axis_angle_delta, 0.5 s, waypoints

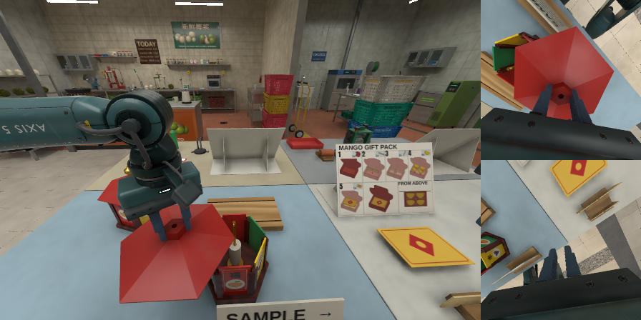R 270 -422 317, 0 0 -100, -39 -92 0, 16. L 330 110 268, 0 1 -100, -49 87 1, 34. Base. Camera 120 -4 528, 87 -4 -48, -5 -100 0

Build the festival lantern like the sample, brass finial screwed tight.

right position: 0.0 -0.1 0.0; rotation: 0.91 0.40 -0.09 0.1
left position: 6.4 -10.9 -1.1; rotation: 0.65 -0.76 0.05 0.6; gripper: 0.0
base: 0.0 0.0 0.0
